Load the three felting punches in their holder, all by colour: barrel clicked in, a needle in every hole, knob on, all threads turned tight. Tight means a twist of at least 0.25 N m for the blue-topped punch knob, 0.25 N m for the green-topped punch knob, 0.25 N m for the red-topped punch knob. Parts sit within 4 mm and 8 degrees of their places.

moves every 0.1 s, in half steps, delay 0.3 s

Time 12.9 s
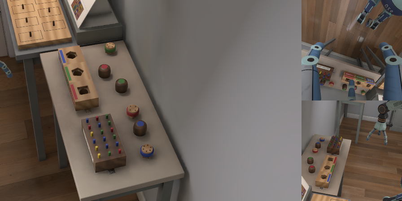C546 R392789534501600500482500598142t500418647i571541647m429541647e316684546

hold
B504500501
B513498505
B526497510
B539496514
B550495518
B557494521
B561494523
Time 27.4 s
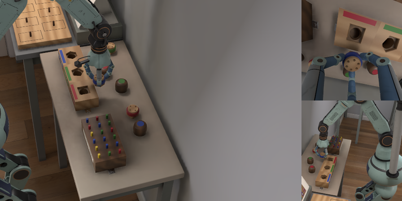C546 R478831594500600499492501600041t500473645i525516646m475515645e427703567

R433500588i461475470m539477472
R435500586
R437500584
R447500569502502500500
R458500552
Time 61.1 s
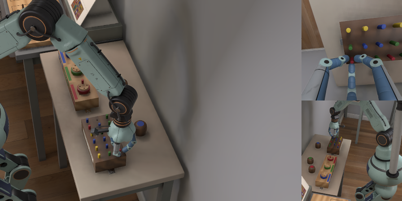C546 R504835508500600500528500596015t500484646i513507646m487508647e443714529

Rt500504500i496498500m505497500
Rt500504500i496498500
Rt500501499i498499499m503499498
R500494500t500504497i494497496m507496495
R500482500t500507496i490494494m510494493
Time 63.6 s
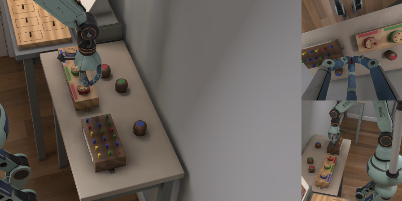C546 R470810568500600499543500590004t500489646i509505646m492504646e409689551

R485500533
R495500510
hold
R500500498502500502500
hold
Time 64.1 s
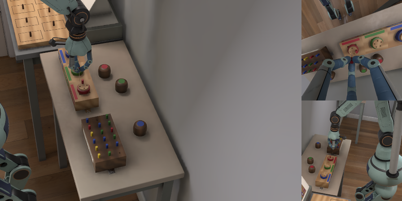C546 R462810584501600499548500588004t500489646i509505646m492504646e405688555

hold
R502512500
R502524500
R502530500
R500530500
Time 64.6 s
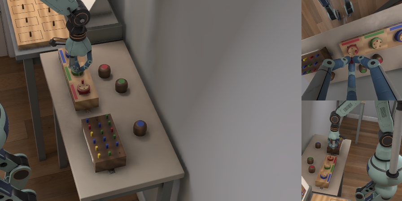C546 R462811584500600500548500588004t500489646i509505646m492504646e405688555

R500530500
R500530500
R500530502
R500534502
R500536502
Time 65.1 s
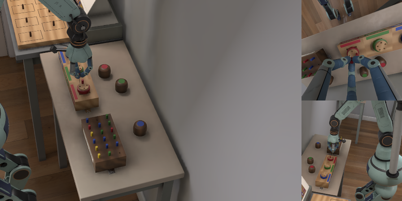C546 R462819584500600500548500588004t500489646i509505646m492504646e410691558

R498538500
R498530500
R500518500i491494494m509495495
R500508500
hold
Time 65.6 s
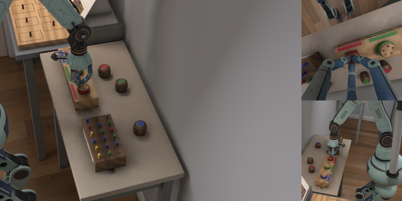C546 R462828584500600500548500588004t500489646i509505646m492504646e417695561

hold
Rt500506497i493496496m507496496
Rt500502499i498498499m502499499
Rt500499500i501500500m499501500
Rt500497500i503501500m497502500
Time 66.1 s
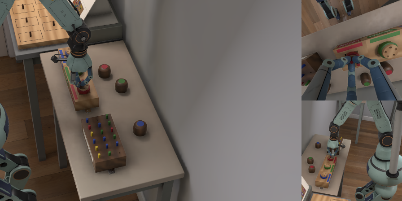C546 R462830584500600500548500588004t500489646i509505646m492504646e418696562

Rt500496500i503502500
Rm498501500
Rm497502500
Ri501501500
R500498500
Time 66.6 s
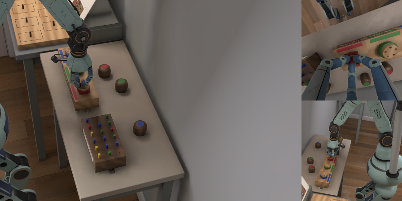C546 R462830584500600500548500588011t500486646i512506646m489506646e418696562

R500486500
R500472496500502500500
R509472467500514500500
R519478434500526500500
R526488408500532500500
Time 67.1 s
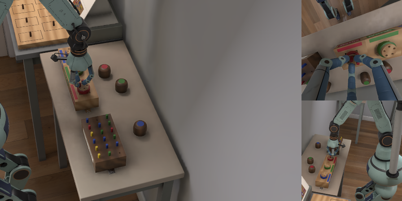C546 R462828584500600500548500588014t500485646i514507646m487508646e417695561

R528496400500534500500
R529502396498534500500
R527502394498532500500
R527500394498532500500
R529504398498534500500
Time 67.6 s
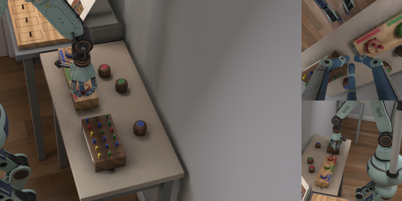C546 R468824563500600501569500572015t500485646i514507646m487508646e415692553

R523520416498534500500
R519538436498532500500
R510542465498520500500
R503534490
R500526500
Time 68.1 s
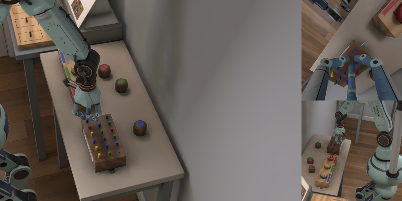C546 R474827537500600501588500547015t500485646i514507646m487508646e421695544

R500518500
R500510500
hold
hold
hold
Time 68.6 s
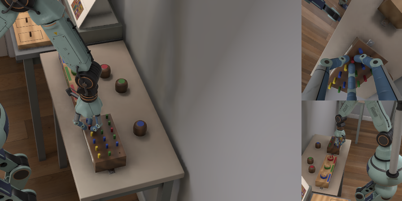C546 R475834534500600500591500542015t500485646i514507646m487508646e428699542

R500498502t500504500i496498500m504498500
R500498504
Rt500504500
Rt500504500i496498500m504498500
Rt500504500i496498500m500500501
R500498500t500501500i499500500m501500500
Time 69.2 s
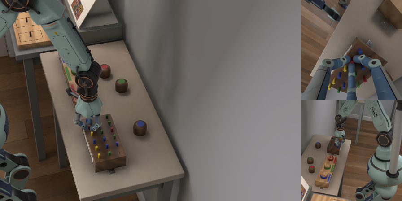C546 R475834534500600500591500542008t500488646i511506646m489506646e428699542

R500492500t500502498i496498497m505497497
R500484500t500505497i492495495m510494494
R500468500m509495495
R500452500
R500438500i492497496
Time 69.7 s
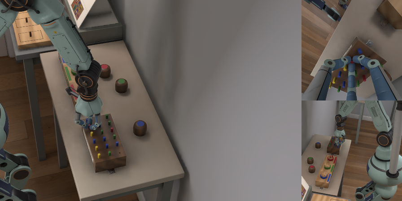C546 R475833534500600500591500542005t500490646i510505646m490506647e427699542

R500432504
R495428526500502500500
R491434553500504500500t500506497i491495495m509495495
R484458579500504500500t500507496i490495494m510495494
R482484597500506500500
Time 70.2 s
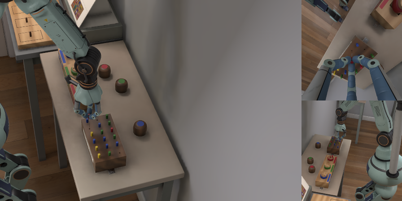C546 R475818535500600500591500542004t500490646i509505646m491505646e417693543

R481500603500506500500
R481502603500506500500
R479500602502506500500
R480500600
R483502585502504500500
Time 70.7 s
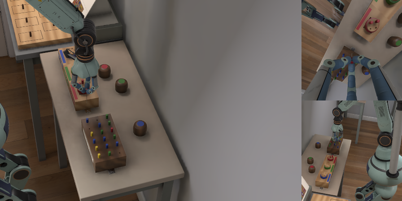C546 R470810559501600499593500538004t500491646i509505646m491505646e407689549

R487502563502506502500
R493502533
R499500510
R502500502
hold
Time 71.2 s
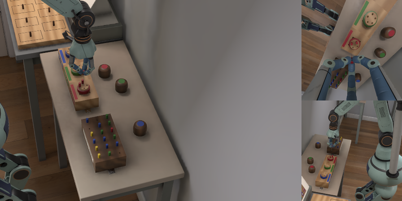C546 R466810581500600499594500533004t500491646i509505646m491505646e407689555

R500500500
hold
R500506498
R502518498
R502526500
R502530500500500498500
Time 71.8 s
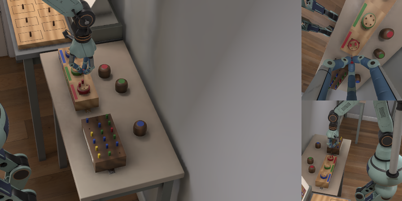C546 R466810582500600500594500533004t500491646i509505646m491505646e407689555

R500530500
R500530500
R500532500
R500532500
R498536500
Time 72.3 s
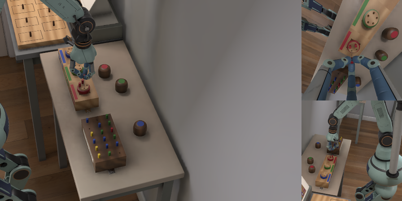C546 R466818582500600500594499533004t500491646i509505646m491505646e412691557

R498538500
R500532500
R500524500
R498514500
R500504500500500500500
